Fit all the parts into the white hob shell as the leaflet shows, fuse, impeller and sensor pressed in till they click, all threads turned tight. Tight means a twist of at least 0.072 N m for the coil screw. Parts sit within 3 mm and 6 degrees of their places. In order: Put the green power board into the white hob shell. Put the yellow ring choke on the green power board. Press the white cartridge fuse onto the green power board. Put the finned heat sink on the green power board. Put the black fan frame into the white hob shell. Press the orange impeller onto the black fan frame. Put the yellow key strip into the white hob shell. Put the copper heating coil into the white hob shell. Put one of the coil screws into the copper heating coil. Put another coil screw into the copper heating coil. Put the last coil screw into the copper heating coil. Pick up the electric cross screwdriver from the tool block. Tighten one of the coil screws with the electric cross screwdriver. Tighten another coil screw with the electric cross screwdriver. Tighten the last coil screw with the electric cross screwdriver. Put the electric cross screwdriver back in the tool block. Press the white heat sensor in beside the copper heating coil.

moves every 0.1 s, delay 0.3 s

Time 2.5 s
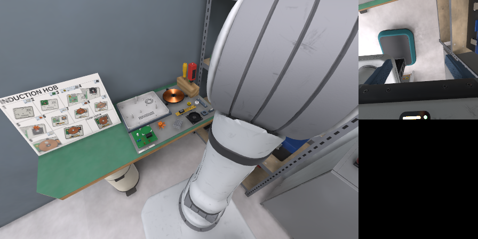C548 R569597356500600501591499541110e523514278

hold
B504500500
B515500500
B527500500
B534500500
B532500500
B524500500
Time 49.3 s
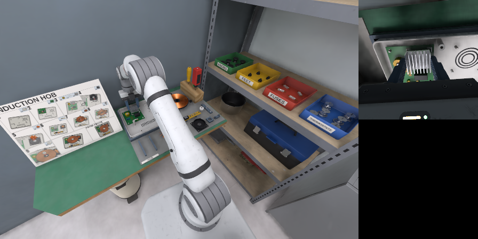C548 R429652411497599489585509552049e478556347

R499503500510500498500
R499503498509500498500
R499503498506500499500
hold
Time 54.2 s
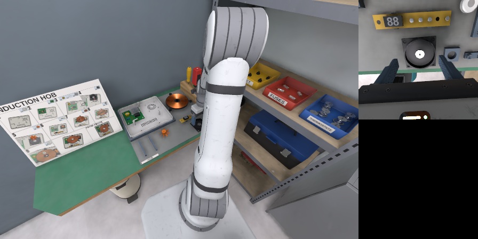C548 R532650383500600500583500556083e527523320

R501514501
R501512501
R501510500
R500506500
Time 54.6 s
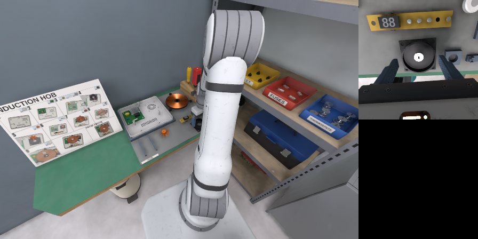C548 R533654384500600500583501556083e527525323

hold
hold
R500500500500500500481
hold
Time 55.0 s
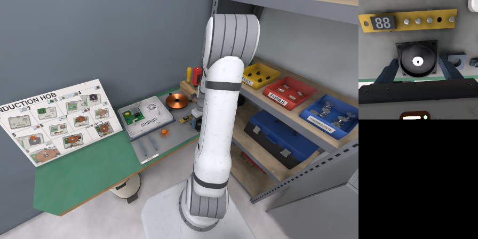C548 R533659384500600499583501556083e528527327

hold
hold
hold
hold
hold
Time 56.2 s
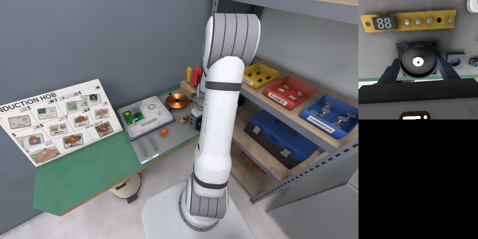C548 R533657384500600499583501556075e527526325

R461482518500500499500
R454492522
R452498523500501500500
R451500523
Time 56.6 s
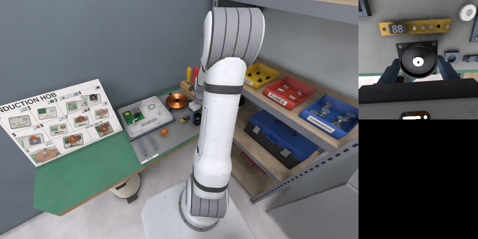C548 R527647387500600499583500556075e524523320

R451500523
R451500523500501501500
R452500523
R452500523
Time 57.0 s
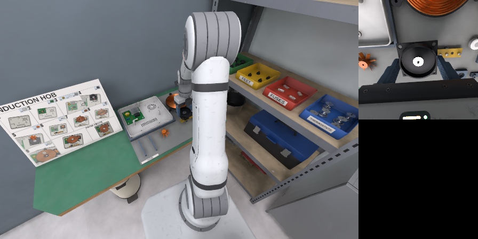C548 R507644396501600499584500555075e516526325

R451500523
R451500523501501500500
R451500523
R452501523
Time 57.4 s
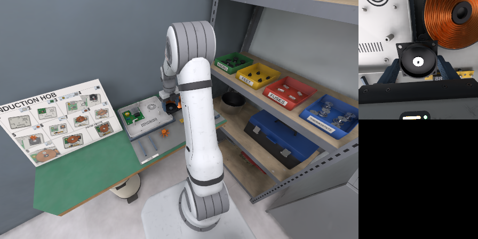C548 R487644405500600499584500554075e507532333

R459506520500501501500
R468512515
R482517508
R493519503
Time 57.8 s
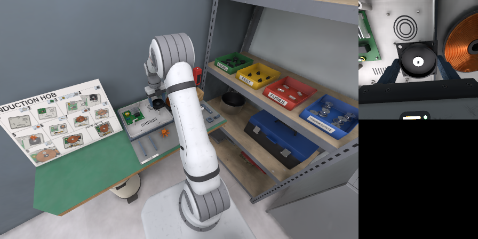C548 R466645415501600499585500553075e497540340

R499513501
hold
hold
hold
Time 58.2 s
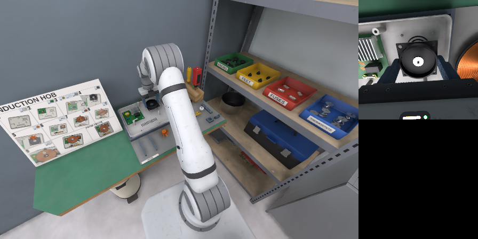C548 R457651419500600499585500553075e492547346

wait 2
R500500501
R499502503
R498503504
R497503505
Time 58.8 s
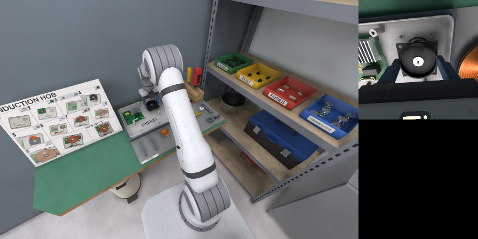C548 R457653419500600499585500553075e491548346

R497502505
R498503504
R498503504
R499503503
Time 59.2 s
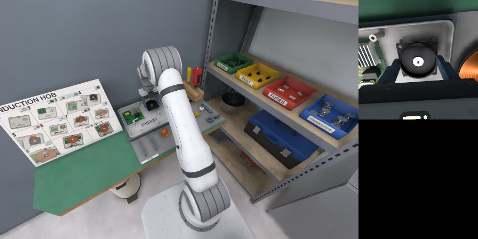C548 R456654421500600499585500553075e491549347

R499504501
R500505500
R500505499
R500505499
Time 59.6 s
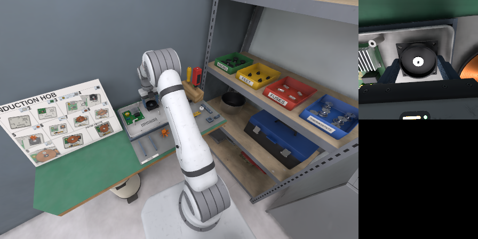C548 R456655423500600499585500553075e490551349

R500504500
R500502500
hold
hold
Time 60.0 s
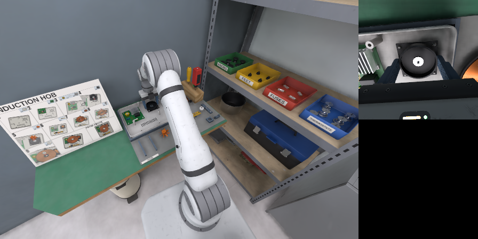C548 R455658423500600499585500553075e490552350

R500501500500500500510
R500501500500500500507
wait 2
R500496500
R500490500
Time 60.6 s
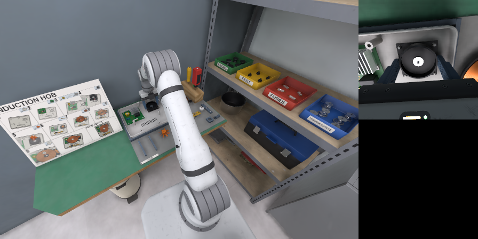C548 R455658423499600499585501553080e490552350

R500484500
R501480499
R501482500
R500489500
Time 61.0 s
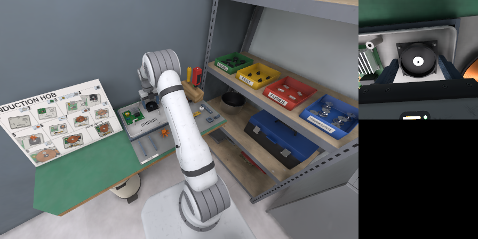C548 R455656423500600499585501553082e490552349

hold
hold
hold
R504494493
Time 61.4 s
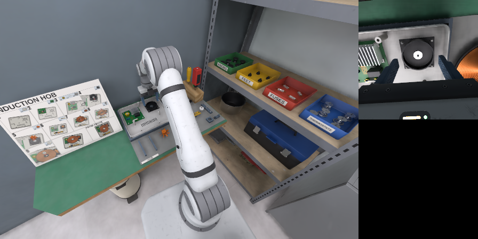C548 R456650423500600499585501553082e491549347

R508488484500500500460
R513487471501500500460
R517493460500500500460
R520497454500500500462
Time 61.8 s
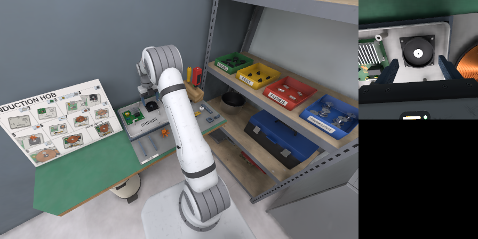C548 R457648421500600499585501553082e491548346

R522498452
R523499451
R522500451
R522500452
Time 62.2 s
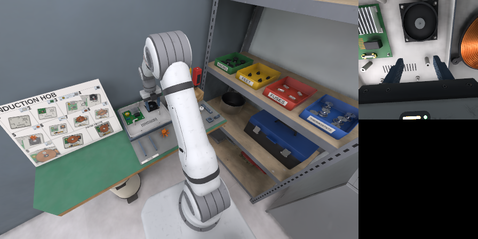C548 R464646404499600500585500553056e496537336

R522499452500500499500
R521499454
R519500458
R513505470
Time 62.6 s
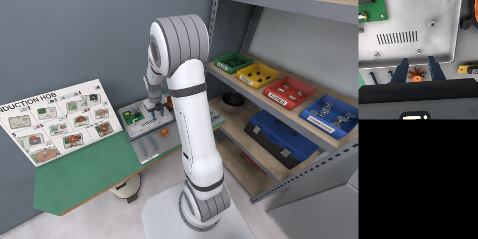C548 R474646381500600501585500553041e504524318

R508508483
R503507493
hold
hold
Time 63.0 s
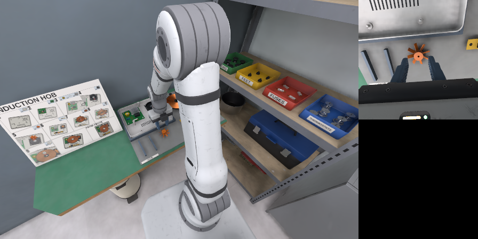C548 R480647369500600501585500553041e507521311

hold
R500508501
R501515502
R501517502
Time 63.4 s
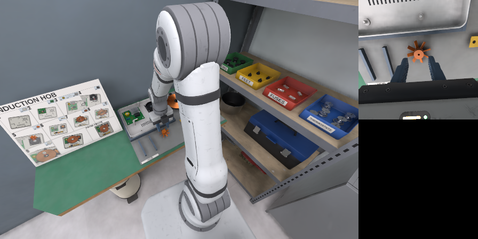C548 R480648368500600500585500553041e507521310

R500513500
R500511499
R500510500
R500507501
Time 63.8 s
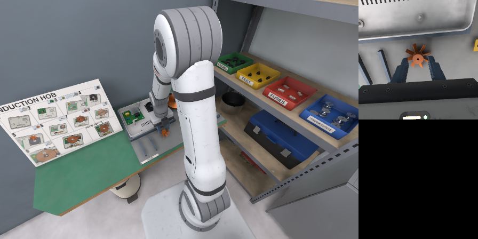C548 R480654368500600500585500553041e505523315

R500502500
hold
R500499500499500500471
hold
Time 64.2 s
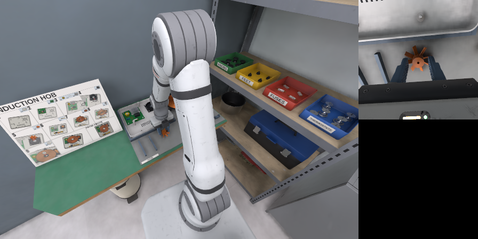C548 R480657368500600500585500553041e504524317

hold
hold
hold
hold
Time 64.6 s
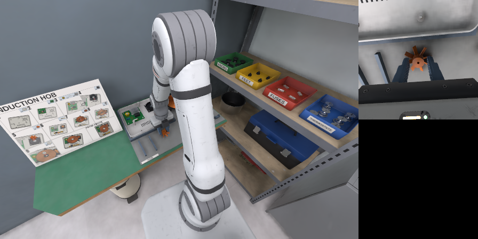C548 R480657368500600499585500553032e504524318

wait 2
R500496500
R500491500
R500483500
R499477502
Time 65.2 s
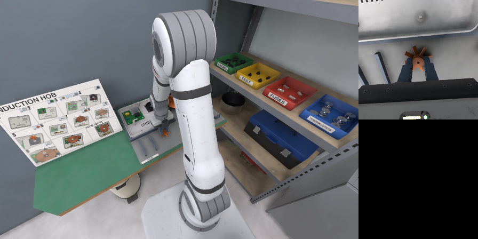C548 R480657368500600499585500553022e504524318

R494473513
R488473526
R482481538
R479491545
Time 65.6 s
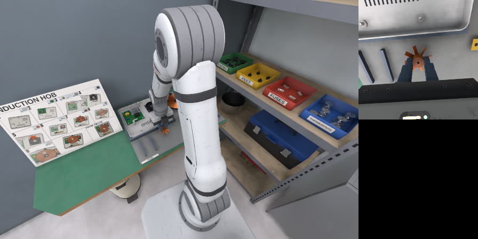C548 R480649369500600499585500553022e506522313

R478498549
R478500549
R477500548
R477500548
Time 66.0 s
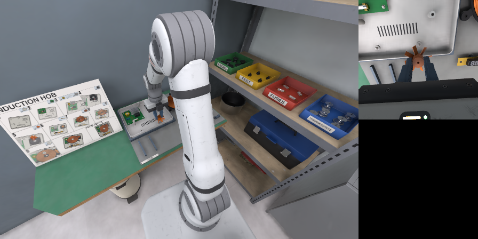C548 R472642385501600499585500553022e504524318

R477500549
R478501548
R481505541
R485511532
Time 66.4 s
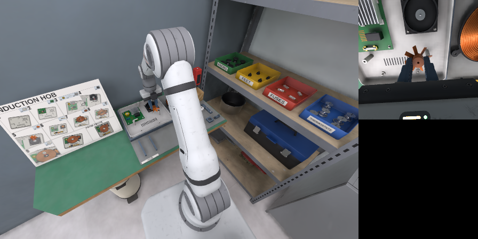C548 R463642406501600499585500553022e497534332

R491516519
R496518508
R500512501
hold
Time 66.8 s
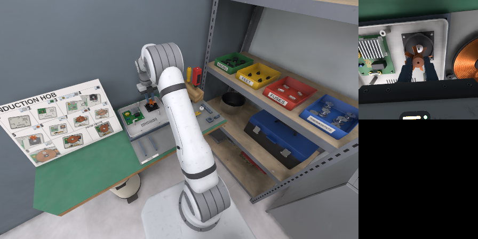C548 R456645421501600499585500553022e492546345

hold
hold
R500500500
R500502501
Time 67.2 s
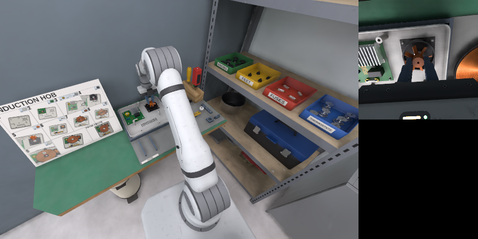C548 R455650422500600499585500553022e490549347

R500504501
R500505501
R500505500
R500505499
R500505499
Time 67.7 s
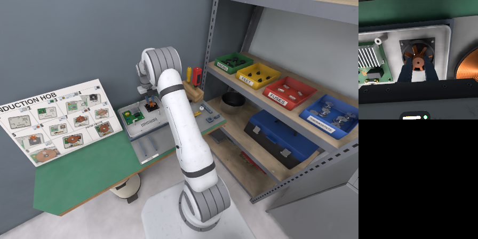C548 R455651423500600499585500553022e490550348

R500505500
R500505500
hold
R500500500
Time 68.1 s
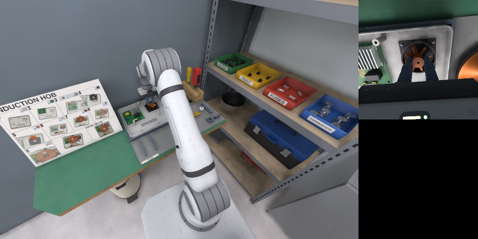C548 R455653423500600499585500553022e490551348

hold
hold
hold
hold
hold
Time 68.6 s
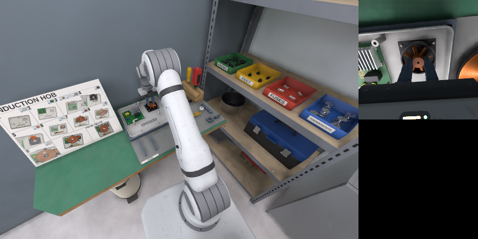C548 R455654423500600499585500553022e490551349

R500504500
R500508500
R500510500
R501513500
hold
R500511500
R500505500
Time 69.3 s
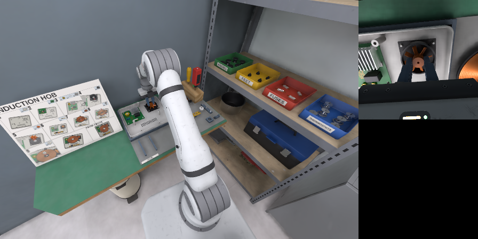C548 R455654423500600500585500552023e490551349

R500500500
R500498500
R500496499
hold
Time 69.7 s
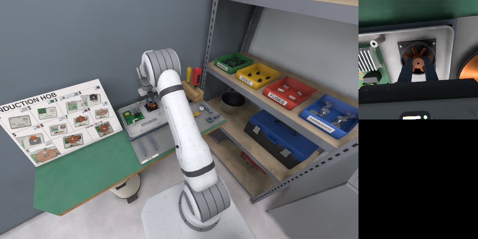C548 R455654423500600500585500552022e490551349

R500498500
hold
hold
R500500500
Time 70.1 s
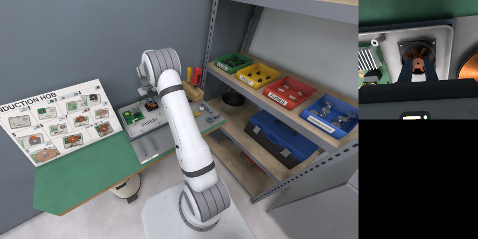C548 R455653423500600499585500553022e490551348

R500501499501500500510
R500501499501500500508
hold
R501500500
hold
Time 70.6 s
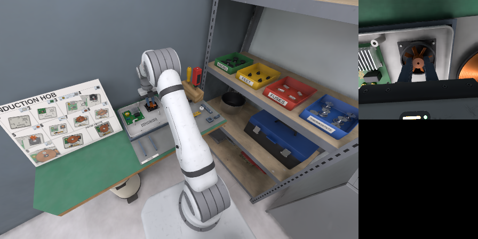C548 R455654423500600500585500553030e490551348

R500497500
R500493500
R500490500
R500489500
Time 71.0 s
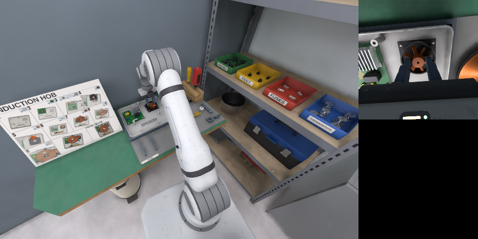C548 R455654423500600500585500553030e490551348

R500493500
hold
hold
R508493496
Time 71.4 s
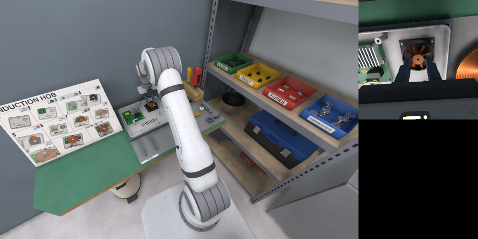C548 R455650423500600500585500553030e490549347

R517487491500500500507
R530487484
R540493478
R546497475499500500500
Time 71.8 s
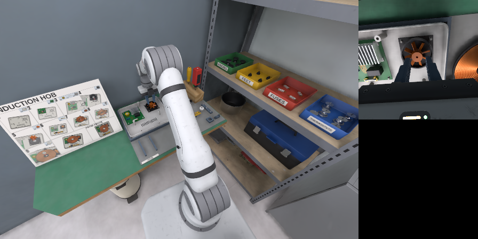C548 R458648422500600500585500553030e491548346

R548498474
R548500475
R549500475500500500500
R549499474
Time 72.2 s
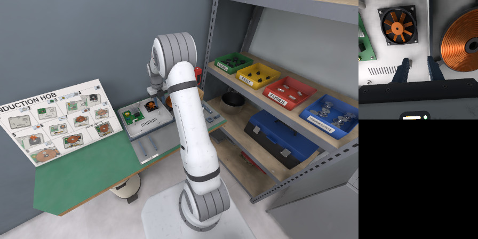C548 R474645413500600500585500553037e500538340

R548499474
R546500475
R542500478
R532502483
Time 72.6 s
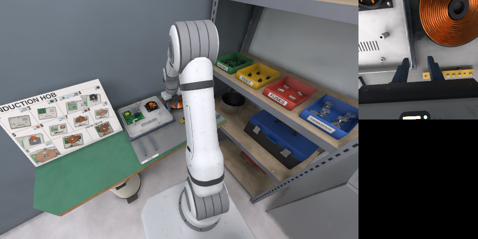C548 R495645402500600500585500553037e510530331

R521504489
R510504495
hold
hold
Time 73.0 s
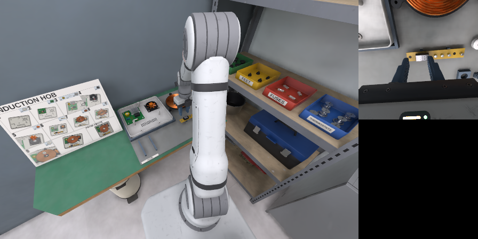C548 R510646394500600500585500553037e517526325

hold
R501508501
R502515501
R502517501
R501513500
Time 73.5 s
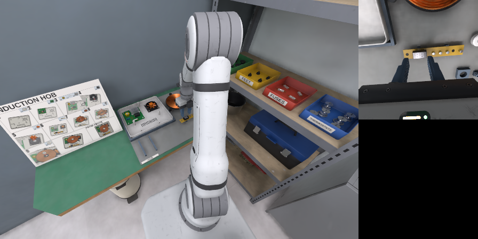C548 R512648393500600500585500553037e518526325

R501511500
R501510500
R500507500
hold
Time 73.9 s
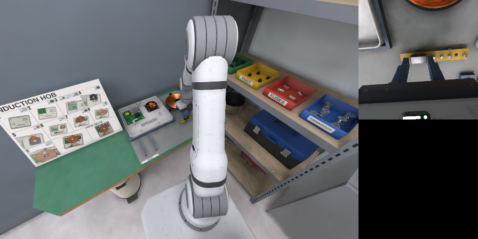C548 R513653394500600500585500553037e518528328

hold
R500499500500499500484
hold
hold
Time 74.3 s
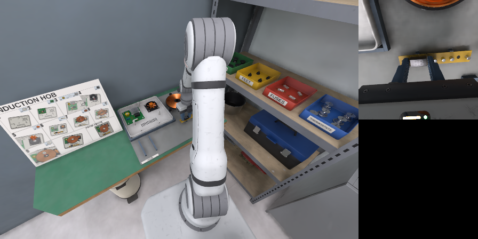C548 R513656394500600500585500553037e518529330

hold
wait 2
R500496500
R500490500
R500483500
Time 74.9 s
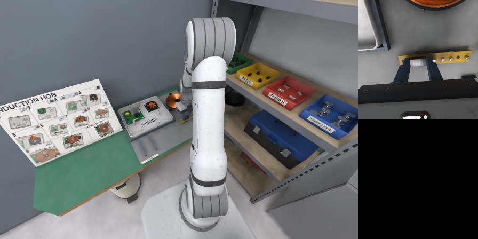C548 R513656394500600500585500553033e518529330

R498478499
R484477495
R468480490
R455488487
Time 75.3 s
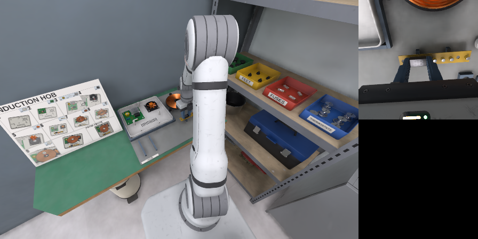C548 R513651394500600500585500553033e518527328

R451496485
R449500484
R448500484
R448499484
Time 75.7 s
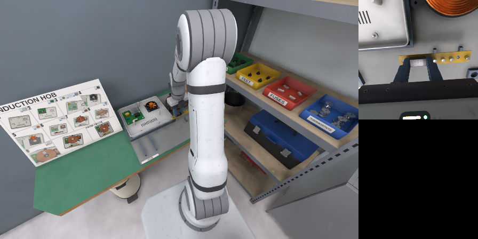C548 R498644389501600500585499553033e514524321

R449500484
R449500484
R450501485
R457507487
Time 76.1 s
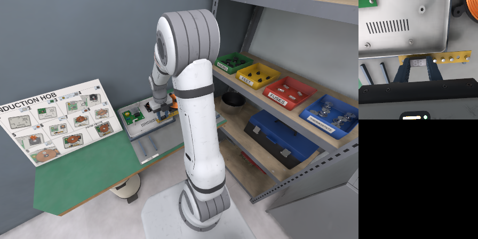C548 R477644383501600500585500553033e506524318

R467514490
R482519495
R493519498
R499512499
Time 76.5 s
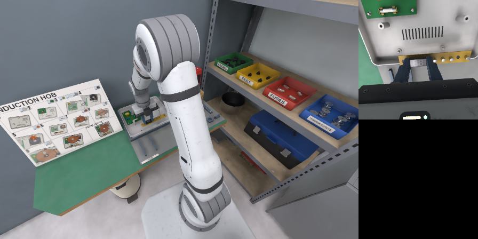C548 R457646377500600500585500553033e497526318

R500504500500501500500
hold
R501500500500500500500
hold
